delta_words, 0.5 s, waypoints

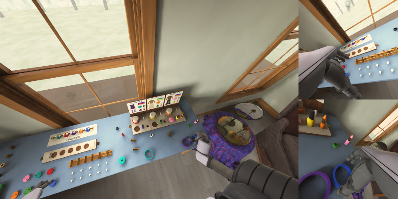R 392 870 226, 0 100 0, 56 0 83, 83, tips 14 -2 125, 25 96 126, 5 96 125, -11 40 66, -27 38 59. L -482 670 -92, 0 100 0, 59 0 -81, 96, tips 15 12 123, 26 -105 124, 5 -106 125, -16 -106 122, -40 -102 103. Base. Camera 908, 0 81 59, 100 0 0

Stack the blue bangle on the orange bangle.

R down 21 near 1 tipaway 0 close 13t501505500i500493500m500491500r500500500l500500500 L right 0 B500500500
